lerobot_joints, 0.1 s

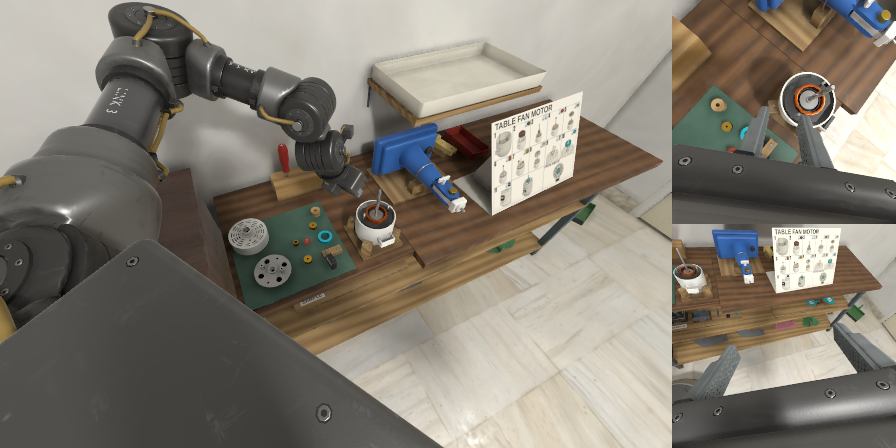R joints 6 82 28 139 -66 2 -93, 449 -379 441, 72 42 -56, 66 -66 35, 110. L joints 100 46 -114 120 -59 -31 -26, 555 281 226, 52 -4 -85, -9 -100 0, 34. Torso joints 828. Base. Head 33 52. Camera 113 41 718, 52 34 -78, 54 -84 0
{"right_j1.pos": 6.4, "right_j2.pos": 81.8, "right_j3.pos": 28.5, "right_j4.pos": 138.7, "right_j5.pos": -66.2, "right_j6.pos": 1.9, "right_j7.pos": -93.0, "right_grip.pos": 100, "left_j1.pos": 100.1, "left_j2.pos": 45.6, "left_j3.pos": -113.7, "left_j4.pos": 120.2, "left_j5.pos": -59.1, "left_j6.pos": -30.8, "left_j7.pos": -26.4, "left_grip.pos": 31, "t1.pos": 828.3, "forward.pos": 0.0, "left.pos": 0.0, "turn_left.pos": 0.0, "pan.pos": 32.8, "tilt.pos": 51.7}

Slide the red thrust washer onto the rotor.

{"right_j1.pos": 6.5, "right_j2.pos": 81.7, "right_j3.pos": 28.7, "right_j4.pos": 138.8, "right_j5.pos": -66.5, "right_j6.pos": 2.0, "right_j7.pos": -93.0, "right_grip.pos": 100, "left_j1.pos": 94.7, "left_j2.pos": 54.4, "left_j3.pos": -115.2, "left_j4.pos": 123.8, "left_j5.pos": -51.6, "left_j6.pos": -36.5, "left_j7.pos": -37.3, "left_grip.pos": 31, "t1.pos": 828.3, "forward.pos": 0.1, "left.pos": 0.0, "turn_left.pos": 0.0, "pan.pos": 32.7, "tilt.pos": 51.7}
